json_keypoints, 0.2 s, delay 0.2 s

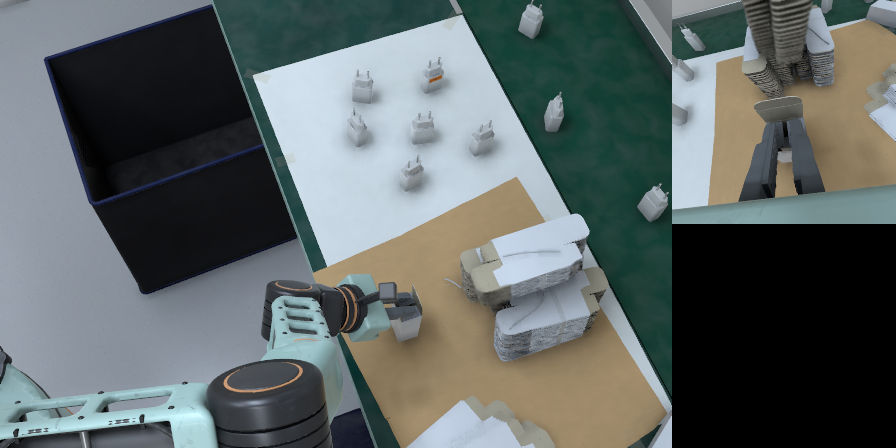R 413 533 95, 58 58 -57, 71 -71 0, 12. Camera 517 74 1280, -20 40 -89, 90 43 -1
{"arm": {"points": [343.5, 463.2, 164.0, 401.7, 544.3, 95.5, 424.3, 521.7, 95.4]}}

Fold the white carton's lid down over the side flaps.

{"arm": {"points": [342.5, 464.8, 163.6, 400.5, 546.0, 95.0, 423.1, 523.4, 94.9]}}
